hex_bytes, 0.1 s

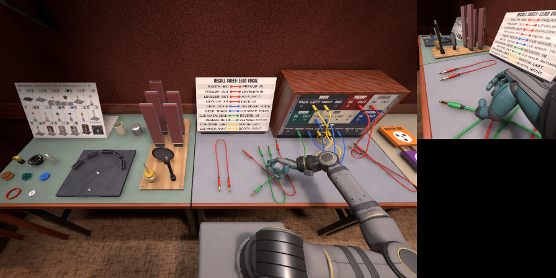R 276 643 361, -55 78 -30, -51 -3 86, 13, tips 14 21 90, 14 58 92, 5 37 63. Base. Head 0 49. Camera 712, 0 75 66, 100 0 0

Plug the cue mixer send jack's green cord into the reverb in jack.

8067FC8778358067D9D42800800800800800800800800800800800800800800
